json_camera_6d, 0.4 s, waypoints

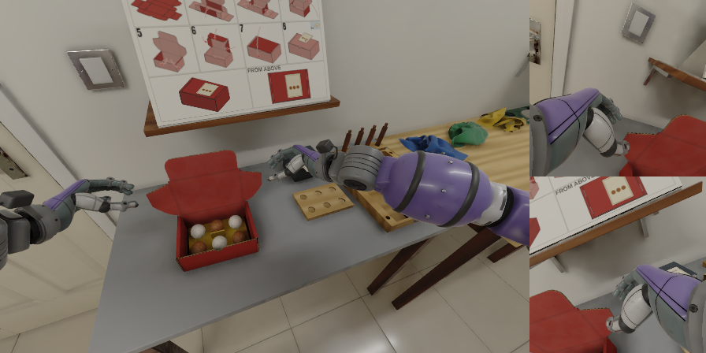R 22 -18 538, -82 39 42, 7 -66 74, 40, tips 15 19 124, 23 74 125, 6 74 125, -10 40 66. L -313 46 465, 66 10 74, 59 54 -60, 40, tips 15 -19 124, 24 -74 125, 6 -75 125, -10 -40 66. Base. Head -15 42. Camera 530, 0 -74 -67
{"right": {"position": [0.022, -0.018, 0.538], "rotation": [-0.572, -0.636, -0.518, 0.065, -0.665, 0.744], "gripper": 0.040, "thumb": [0.015, 0.019, 0.124], "index": [0.023, 0.074, 0.125], "middle": [0.006, 0.074, 0.125], "ring": [-0.010, 0.040, 0.066]}, "left": {"position": [-0.313, 0.046, 0.465], "rotation": [0.460, -0.838, -0.295, 0.593, 0.537, -0.601], "gripper": 0.040, "thumb": [0.015, -0.019, 0.124], "index": [0.024, -0.074, 0.125], "middle": [0.006, -0.075, 0.125], "ring": [-0.010, -0.040, 0.066]}, "base": [0.000, 0.000, 0.000], "head": [-0.262, 0.732]}

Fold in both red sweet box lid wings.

{"right": {"position": [0.010, -0.012, 0.545], "rotation": [-0.573, -0.635, -0.518, 0.065, -0.666, 0.743], "gripper": 0.037, "thumb": [0.015, 0.022, 0.124], "index": [0.023, 0.073, 0.125], "middle": [0.006, 0.071, 0.125], "ring": [-0.010, 0.040, 0.066]}, "left": {"position": [-0.303, 0.047, 0.476], "rotation": [0.461, -0.837, -0.295, 0.591, 0.538, -0.601], "gripper": 0.037, "thumb": [0.015, -0.022, 0.124], "index": [0.024, -0.071, 0.125], "middle": [0.006, -0.072, 0.125], "ring": [-0.010, -0.040, 0.066]}, "base": [0.000, 0.000, 0.000], "head": [-0.262, 0.732]}
